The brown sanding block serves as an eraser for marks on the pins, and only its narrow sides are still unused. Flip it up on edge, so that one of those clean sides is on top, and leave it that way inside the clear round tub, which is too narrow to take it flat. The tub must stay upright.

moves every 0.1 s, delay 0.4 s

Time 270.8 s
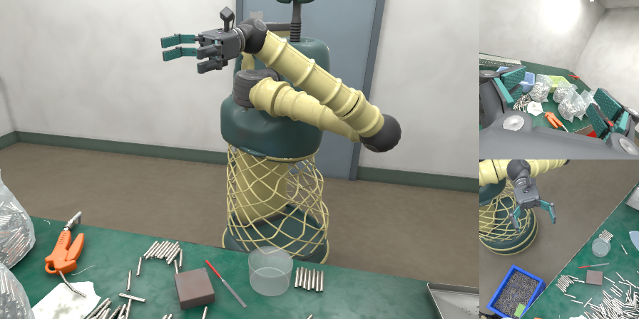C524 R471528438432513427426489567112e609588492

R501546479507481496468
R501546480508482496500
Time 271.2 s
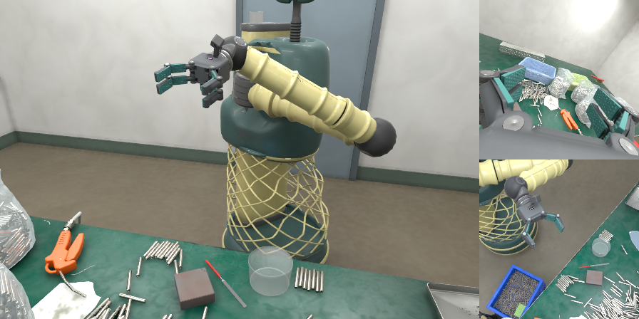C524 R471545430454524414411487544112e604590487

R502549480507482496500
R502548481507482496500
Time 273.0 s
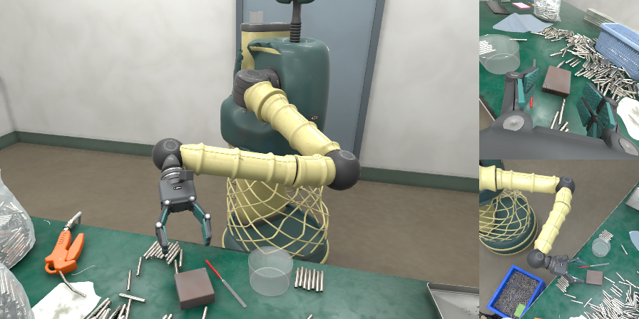C524 R475618399527553419405500469080e576609470

R504518485
R505519485
R504516489500499500500e501511504
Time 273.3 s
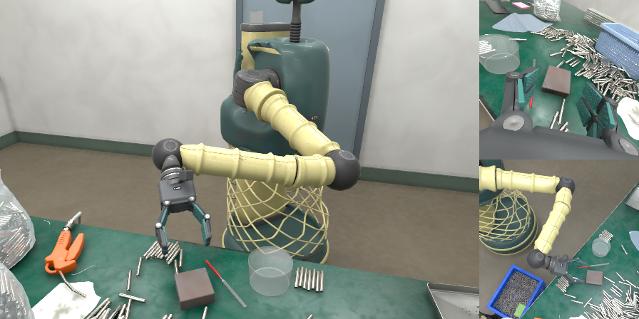C524 R475618399527553419405500469080e576609470

R503511493
R501506496
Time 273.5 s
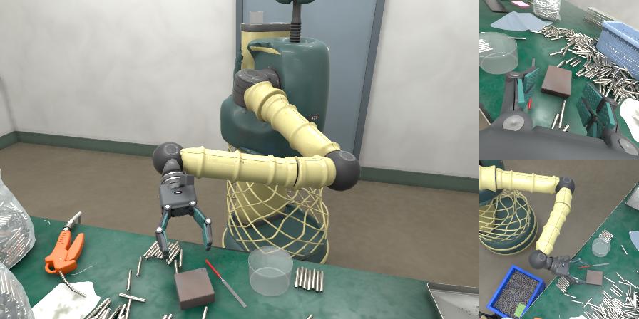C524 R475621397527553419405500469080e576610471

R501502499
hold
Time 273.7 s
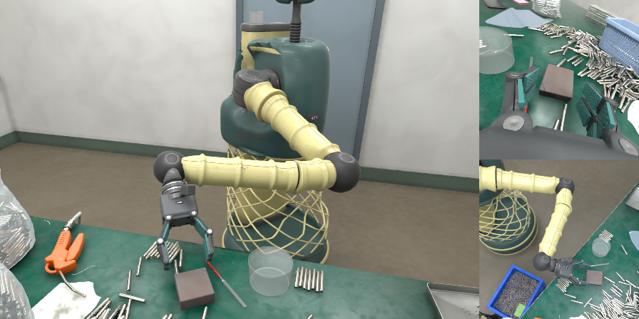C524 R476625393527553419405500468080e576611472

hold
R500500500
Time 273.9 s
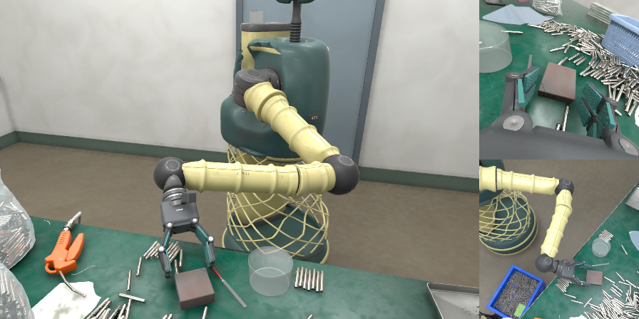C524 R477628392528553420405500468080e576613472

hold
hold
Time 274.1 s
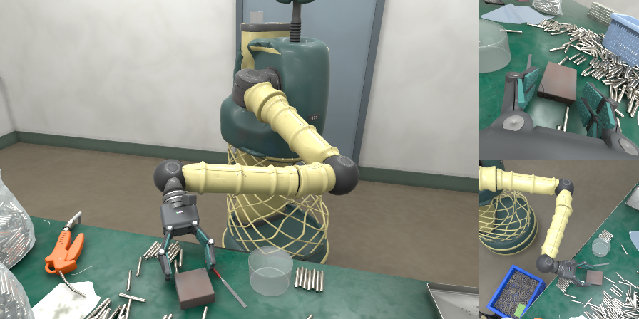C524 R477629391528553420405500468080e576614472

hold
R500499500500500500478
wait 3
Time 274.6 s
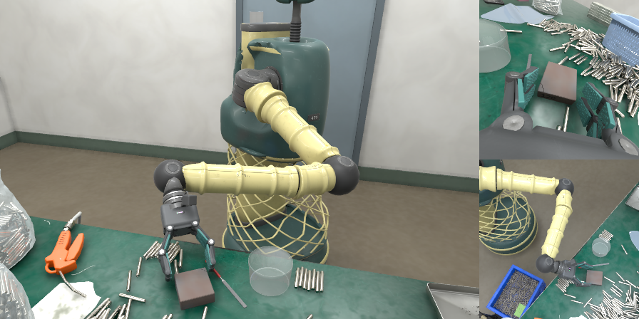C524 R477629391528553420405500468080e576614472

hold
hold
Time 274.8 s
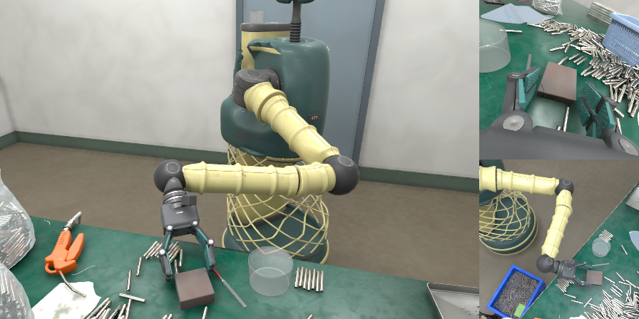C524 R477629391528553420405500468062e576614472

R502493500501500500500
R504481500503500501500
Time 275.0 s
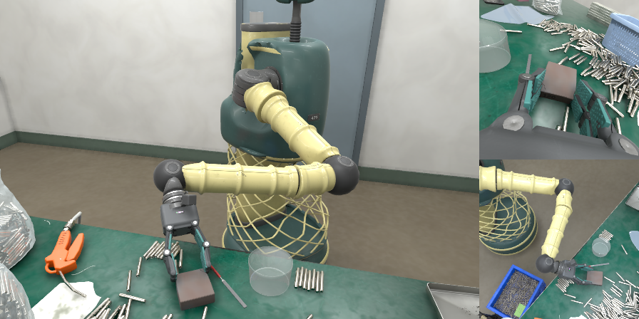C524 R477629391528553420405500468059e576614472

R506472500508500503500
R509470500514500505500
R512472498517500506500
